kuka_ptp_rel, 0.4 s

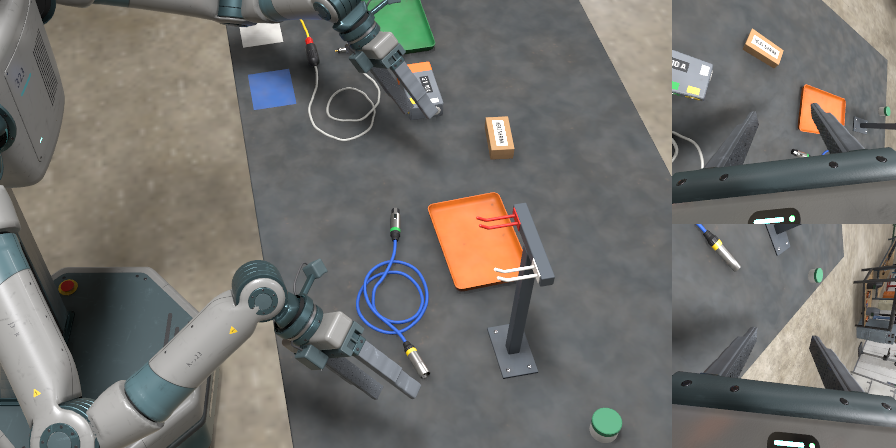R joints 35 50 -22 112 29 -85 -34, 708 -468 151, 71 -22 -67, 57 -38 72, 84. L joints 54 25 -40 99 43 -86 -97, 766 124 145, 56 -28 -78, 43 -71 56, 84. Torso joints 683. Camera 691 -1179 1429, -4 62 -78, 100 2 -4

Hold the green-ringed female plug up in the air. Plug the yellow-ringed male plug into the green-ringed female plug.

R: PTP_REL {A1 4.19, A2 -9.50, A3 2.82, A4 -5.48, A5 -5.53, A6 -10.49, A7 18.24}
R: GRIP(76.0)
L: PTP_REL {A1 4.62, A2 -7.83, A3 -1.11, A4 -9.56, A5 -1.06, A6 -7.34, A7 9.42}
L: GRIP(76.0)
